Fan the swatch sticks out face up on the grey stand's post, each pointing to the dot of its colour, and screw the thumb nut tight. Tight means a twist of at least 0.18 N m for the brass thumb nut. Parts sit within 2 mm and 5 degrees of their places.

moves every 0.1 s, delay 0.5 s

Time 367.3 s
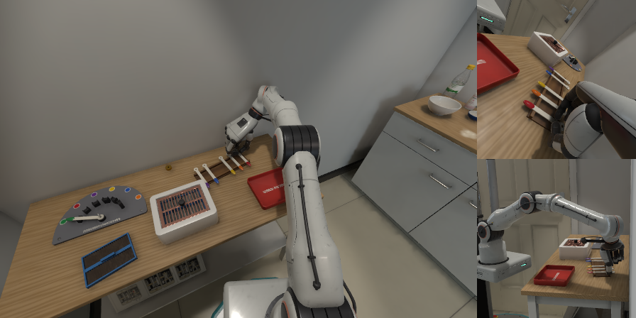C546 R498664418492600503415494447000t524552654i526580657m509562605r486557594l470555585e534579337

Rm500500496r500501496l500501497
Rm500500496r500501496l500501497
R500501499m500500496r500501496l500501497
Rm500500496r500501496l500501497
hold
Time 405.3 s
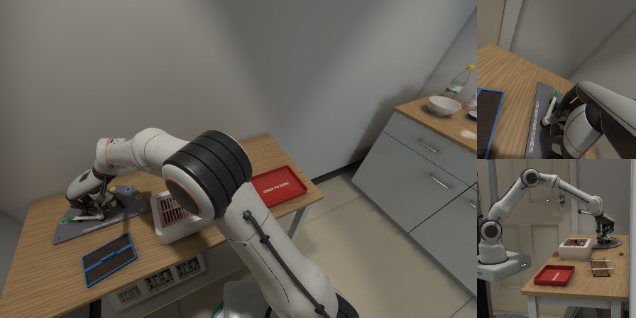C546 R377658339495600500400495494004t524549655i526585657m510563594r486559582l469559574e490553292

R526495515501524499500l500500502
R524497514501521498500r500501502
R523497513501519499500l501500501
R522498513501519499500
R521498512501519498500
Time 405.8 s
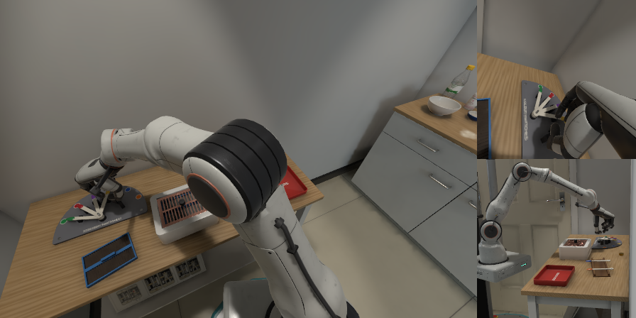C546 R387648346495600500403495526003t524549655i525585657m509561604r486557591l470555583e499544286

R521498512501518498500
R522499513502519499500
R522500514502520499500
R524499515501522499500
R529499518501526498500
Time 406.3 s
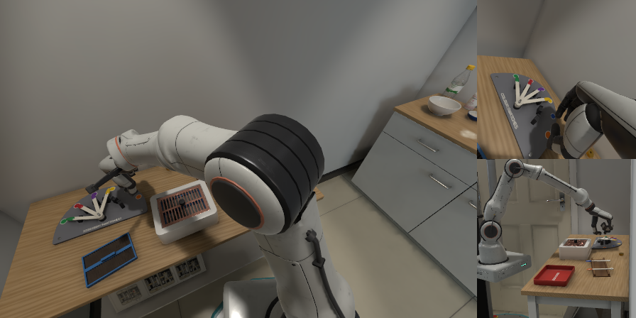C546 R400646354495600502421495561003t524549655i525585657m509562605r486557594l470556585e507539281

R533499521501529498500
R534499522501531499500
R534499521501531499500
R534499521501531498500
R535500522501532498500
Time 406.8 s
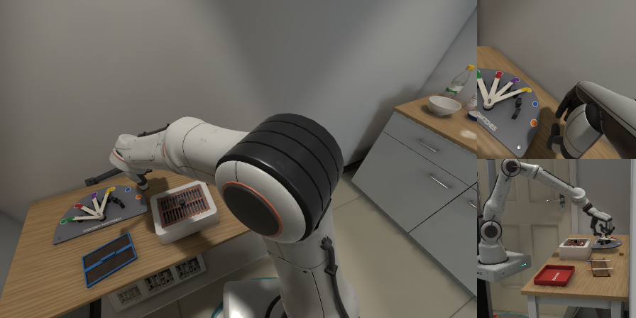C546 R412646362496600503450495587003t524549655i525585657m509562605r486557594l470556585e510537278

R535501522501531498500
R535501521500531498500
R535502521500531498500
R535504521500532498500
R534507521500532498500
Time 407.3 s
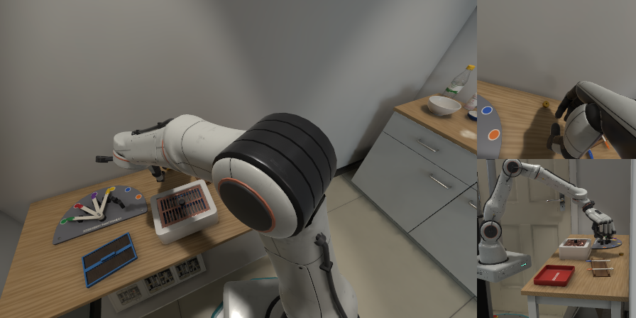C546 R430646374499600505506495600003t524549655i525585657m509562605r486557594l470556585e509538280

R532511520500530499500
R529517518500526499500
R523521513499519499500
R512521507499511499500
R505517502
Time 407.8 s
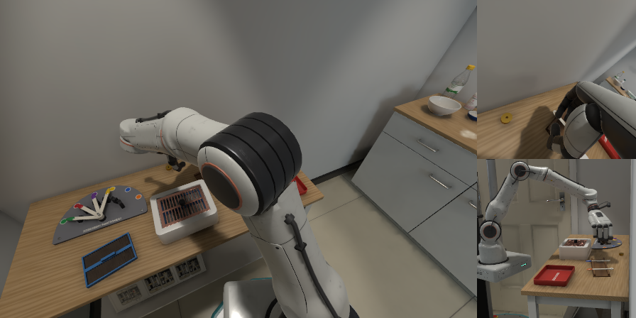C546 R449647386502600504561495579003t524549655i525585657m509562605r486557594l470556585e503543288

R501508499
hold
hold
R505507499500500499500
R510513499
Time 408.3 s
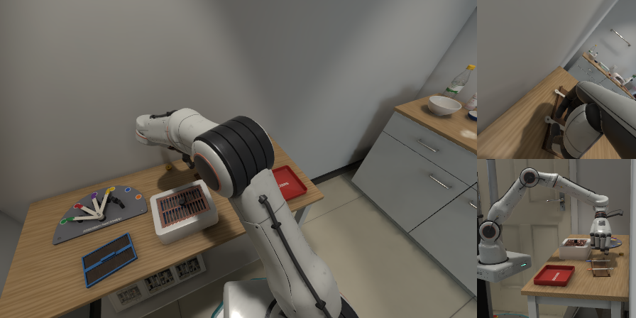C546 R460657393504600502585496552003t524549655i525585657m509562605r486557594l470556585e498552300

R510513499
R507506499
R504503499501500500500
R503502499
R502501499
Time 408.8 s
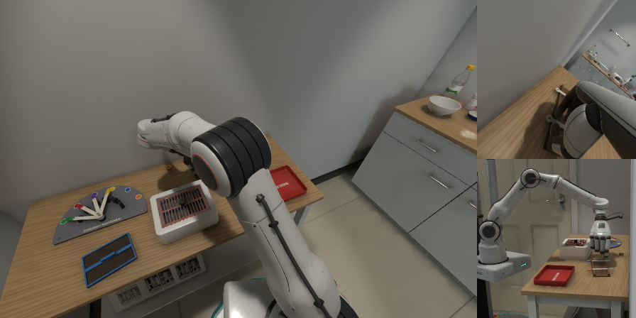C546 R462660393505600502585494552003t524549655i525585657m509562605r486557594l470556585e497553301

Rt500501500
hold
hold
Rt500504500i500495500
Ri501495500
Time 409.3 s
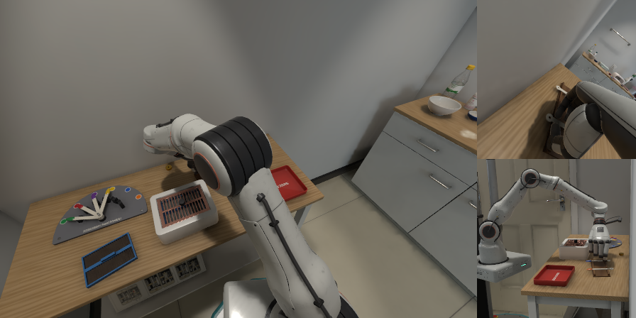C546 R464664393505600503585494552003t524549654i525585657m509562605r486557594l470556585e498553301

Rt500504500i501495500
Rt500503500i501495500
Rt500500499i500498499
Rt501504498i501495497m500500497r500500497l500500497
Rt501507496i501492495m500499495r500500496l501500496
Rt501508496r500500496
Rt501509496i501491495m500500495r499500496l501501496
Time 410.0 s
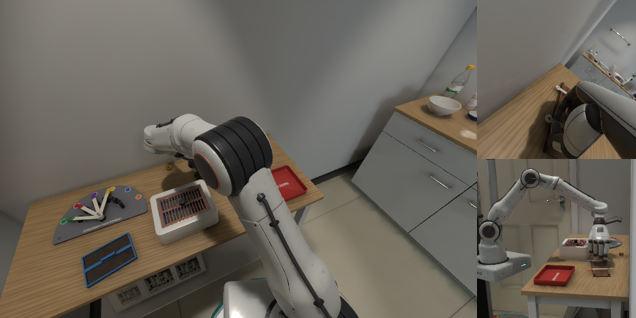C546 R465664393505600503585494552000t524553655i526580657m509562605r486557594l470556585e498553302

Rm500500495r499500496
Rm500500496r500501496l500501497
Rm500500496r500501496l500501497
Rm500500496r500501496l500501497
R501495499m500500496r500501496l500501497
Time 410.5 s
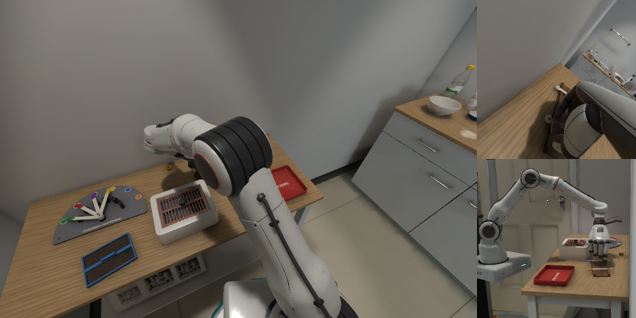C546 R464664393505600503585494552000t524552654i526580657m509561600r486557589l471556581e498553301

R501488499m500501497l500501497
R499479498500498500500m500501497r499502498l500501498
R497471497500495500500
R490467492500488500500m500502499r499502499
R480468485500479500500
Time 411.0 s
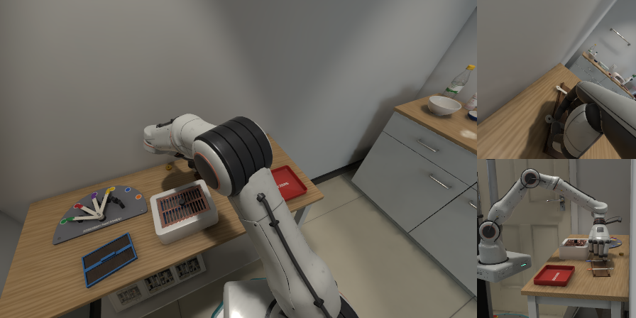C546 R465664393505600503585494552000t524552654i526580657m509562593r486558583l470558575e498553301

R471473479500473500500
R465480476500471500500
R462488474500471500500
R461493473500471501500
R461496473500471501500
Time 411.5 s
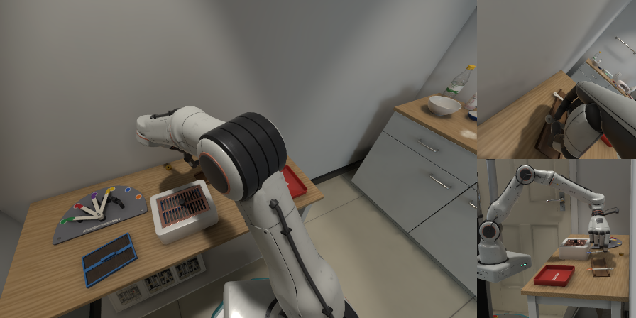C546 R461651391505600503577494563000t524552655i526580657m509564589r485560580l469559573e501548296

R459498473500470501500
R460499474500471501500
R460500474499471502500
R459499473499471502500
R460499473499471502500
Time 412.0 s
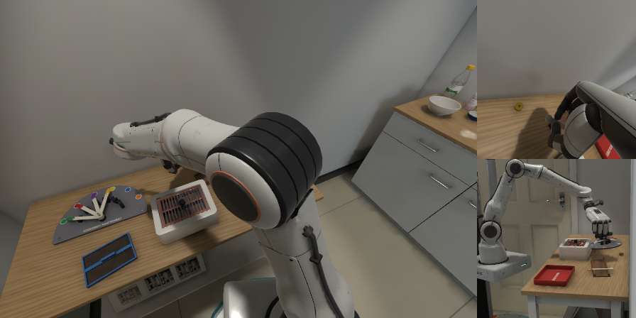C546 R440643377503600505532494595000t524552655i526580657m509564589r485561580l469559573e507539283

R460499474499470502500
R460499474499470502500
R462499475499472502500
R465500478499474502500
R467502480499476502500
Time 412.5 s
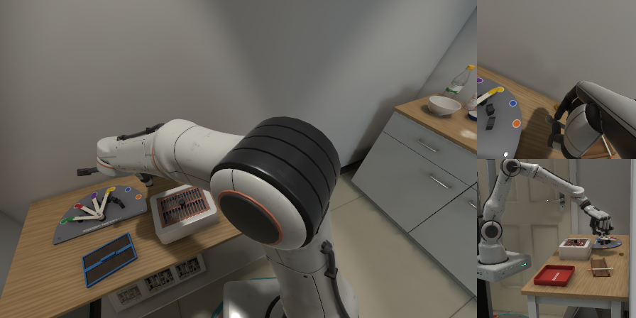C546 R418643363501600506477494597000t524552655i526580657m509564589r485561580l469559573e509537277

R469504481499478502500
R472506482499479502500
R474508483499481502500
R476513485498484502500
R481518487498487502500
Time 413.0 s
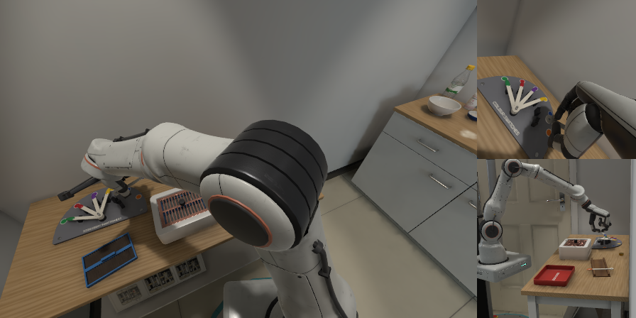C546 R396643349498600505430495572000t524552655i526580657m509564589r485561580l469559573e507538277

R490520493499493502500
R497516498499498502500
R501509500
hold
hold
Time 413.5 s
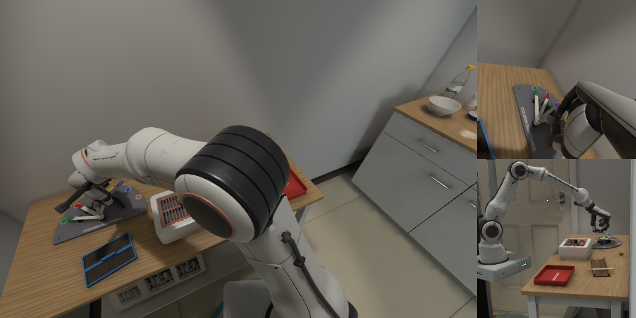C546 R382649340497600503410495543000t524552655i526580657m509564589r485561580l469559573e499542280

hold
R500500500501501500500
R498501501
R498503501501501500500
R500504501501501500500
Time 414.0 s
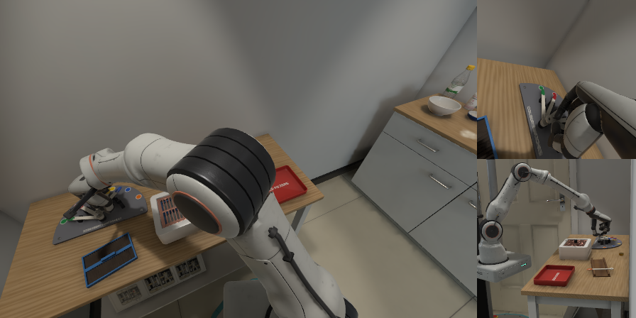C546 R380655339495600502408494539000t524552655i526580657m509564589r485561580l469559573e496545282

R501504500
R502505500
R501505500
R500504500
R501502499
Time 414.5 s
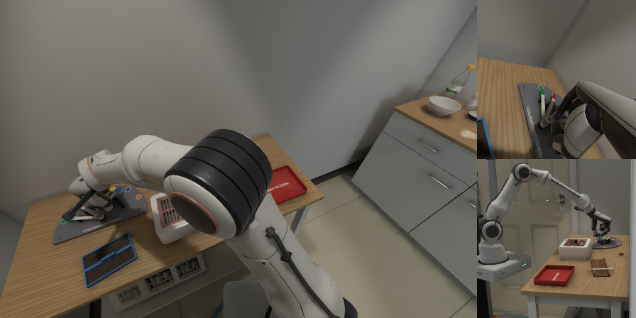C546 R379656339495600504409494540000t524552655i526580657m509564589r485561580l469559573e495545282

R502500499
R502500500
R501500501
R501500500t502510495i501492496r500501499
R500500498
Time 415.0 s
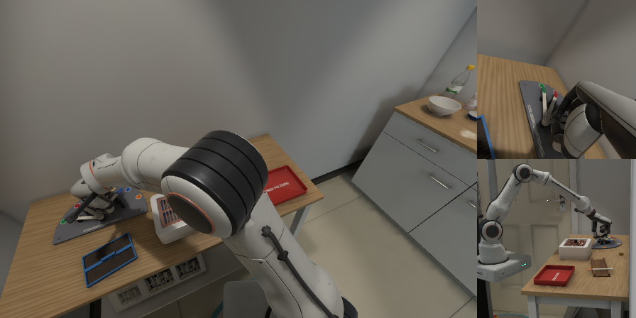C546 R379659339495600504409494540000t524552655i526579657m509564589r485561580l469559573e494546283

R500501498
R501501500
R501501500
hold
hold
